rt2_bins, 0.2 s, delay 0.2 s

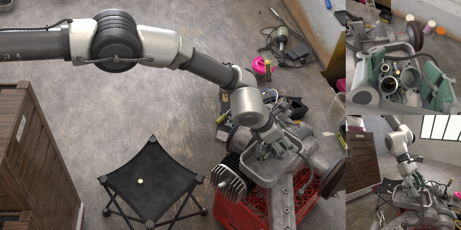R 356 -962 617, 16 -58 -80, -96 -26 0, 78. Camera -320 -636 1564, 63 1 -77, 0 -100 -1

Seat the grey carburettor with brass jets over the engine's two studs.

0 129 128 118 128 128 128 108
